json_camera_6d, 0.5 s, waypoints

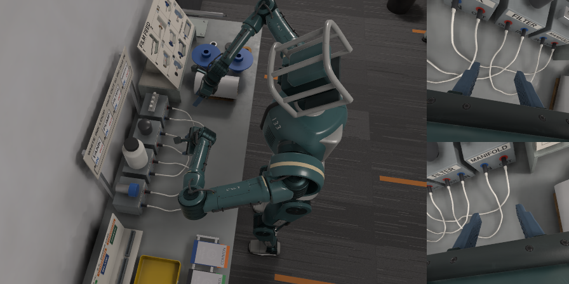R -72 -194 1666, -47 50 73, 16 -76 63, 60. L -111 14 1550, -40 15 90, 14 -96 23, 60. Base. Camera 1532, 0 -49 -87
{"right": {"position": [-0.072, -0.194, 1.666], "rotation": [-0.868, -0.410, -0.280, 0.158, -0.763, 0.627], "gripper": 0.060}, "left": {"position": [-0.111, 0.014, 1.550], "rotation": [-0.904, -0.220, -0.366, 0.143, -0.963, 0.227], "gripper": 0.060}, "base": [0.000, 0.000, 0.000]}

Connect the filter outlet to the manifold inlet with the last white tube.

{"done": true}
